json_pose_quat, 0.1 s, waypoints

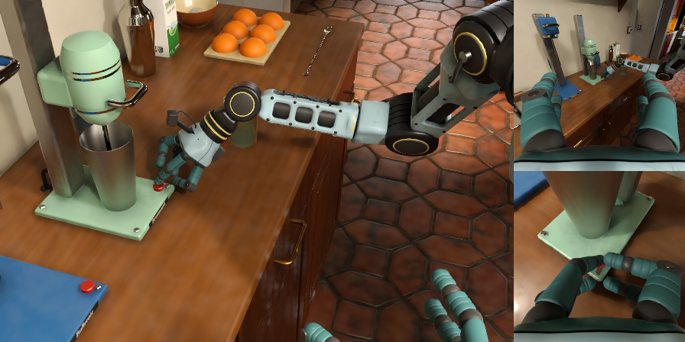R 463 -590 36, 75 -13 -65, -17 -99 0, 0, tips 1 1 132, 19 13 106, -19 13 106, -19 -13 106. L 454 36 346, 3 -100 -8, -100 -3 -7, 112, tips 19 66 131, 19 -66 131, -19 -66 131, -19 66 131. Camera 678 253 755, -34 -69 -64, -89 45 0
{"right": {"position": [0.463, -0.590, 0.036], "rotation": [0.035, 0.905, -0.078, 0.416], "gripper": 0.000, "thumb": [0.001, 0.001, 0.132], "index": [0.019, 0.013, 0.106], "middle": [-0.019, 0.013, 0.106], "ring": [-0.019, -0.013, 0.106]}, "left": {"position": [0.454, 0.036, 0.346], "rotation": [0.455, 0.510, -0.528, 0.504], "gripper": 0.112, "thumb": [0.019, 0.066, 0.131], "index": [0.019, -0.066, 0.131], "middle": [-0.019, -0.066, 0.131], "ring": [-0.019, 0.066, 0.131]}}

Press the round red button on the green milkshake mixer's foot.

{"right": {"position": [0.463, -0.589, 0.027], "rotation": [0.034, 0.904, -0.073, 0.421], "thumb": [0.001, 0.000, 0.132], "index": [0.019, 0.014, 0.107]}, "left": {"position": [0.454, 0.037, 0.346], "rotation": [0.456, 0.509, -0.528, 0.504]}}
